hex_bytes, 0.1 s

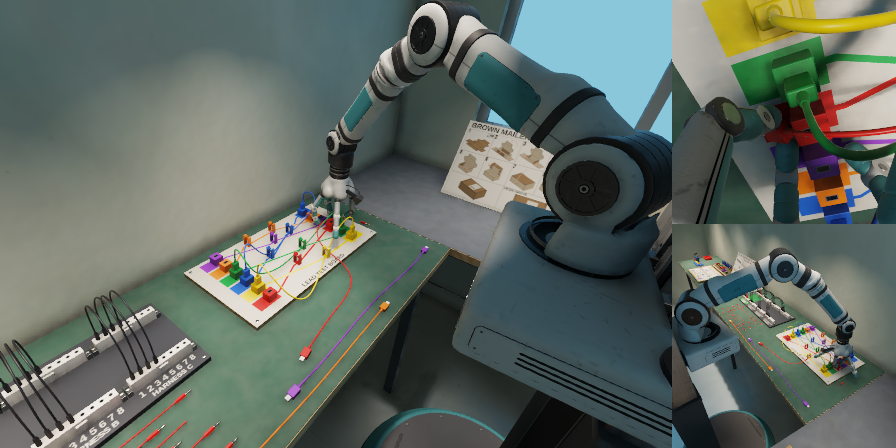R 37 568 927, 0 100 0, -95 0 32, 41, tips 0 -17 147, 116 -38 126, 34 46 146, -5 11 146, -111 -36 130. Base. Camera 1367, 4 54 84, 100 -7 0

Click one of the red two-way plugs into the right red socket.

80280080C800800800D4E800800800800800800800800800800800800800800800800800800
